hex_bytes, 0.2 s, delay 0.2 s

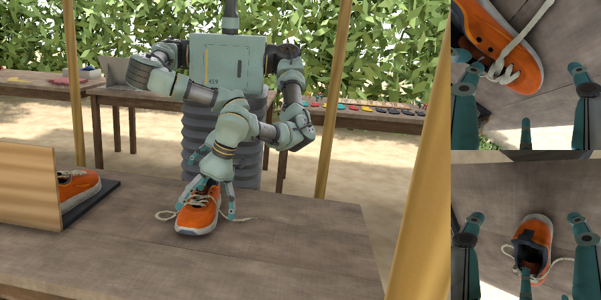R -33 446 1086, -29 96 3, 73 25 -63, 142, tips 0 -82 147, 71 41 147, -71 41 147. L -37 453 899, -28 96 5, 90 29 -33, 142, tips 0 83 146, 71 -41 147, -71 -41 147. Base. Camera 535, 1 32 95, 100 -5 0

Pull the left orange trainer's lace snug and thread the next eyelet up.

80880184A8008008000008008008008008008008008008007FA808848800800800000800800800800800800800800800800800800
